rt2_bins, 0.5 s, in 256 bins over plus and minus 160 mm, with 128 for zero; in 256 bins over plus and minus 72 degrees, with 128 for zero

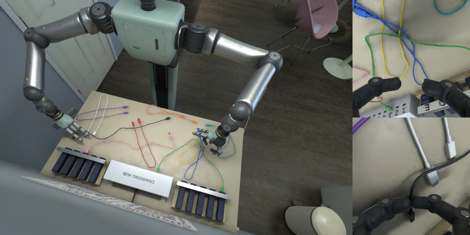R 552 -335 16, 15 40 -90, 30 85 43, 0, tips 0 -9 129, 23 88 140, 0 6 131, -23 87 140. L 464 440 138, 20 -15 -97, 63 78 1, 25, tips 0 23 129, 23 -103 129, 0 -20 131, -23 -103 129. Base. Camera 768 305 966, -46 -8 -89, -26 96 5

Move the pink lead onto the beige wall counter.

0 121 129 123 108 141 127 255 128 128 128 128 126 129 128 128 127 128 126 129 128 128 128 128 128 128 204 128 128 128 128 128 128 128 128 128 128 128 128 128 128 128
